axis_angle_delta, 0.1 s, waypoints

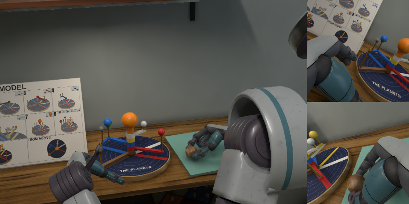R 567 200 37, -7 82 -56, 100 8 0, 22, tips 21 29 153, 22 88 155, 9 56 79. L 418 533 103, 48 -63 -61, -82 -57 -5, 119, tips 21 14 152, 30 -130 154, 6 -130 155. Base. Camera -573 572 757, 90 -18 -40, -20 -98 -2

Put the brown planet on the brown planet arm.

right position: 0.0 0.0 0.8; gripper: 0.7; thumb: 0.0 0.9 -0.1; index: 0.1 -0.9 -0.1; middle: 0.0 0.0 0.0
left position: -0.1 0.0 0.0; rotation: -0.52 0.82 -0.23 0.3; thumb: 0.0 0.0 0.0; index: 0.0 0.0 0.0; middle: 0.0 0.0 0.0
base: 0.0 0.0 0.0
